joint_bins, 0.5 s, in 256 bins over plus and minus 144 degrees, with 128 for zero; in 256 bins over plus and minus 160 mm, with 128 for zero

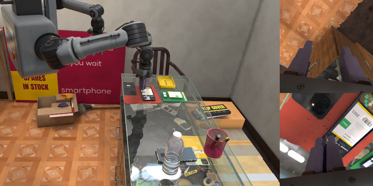R joints 114 33 -126 96 -66 18 -142, 524 -234 1026, 0 0 -100, 93 38 0, 9. L joints 107 46 -106 107 -84 10 60, 472 251 1061, 0 0 -100, 100 0 0, 50. Torso joints 461. Base. Camera -260 -1246 1723, 52 69 -50, 82 -56 9

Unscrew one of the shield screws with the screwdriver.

127 129 130 128 127 127 137 0 128 128 128 128 128 128 128 136 128 128 128 128
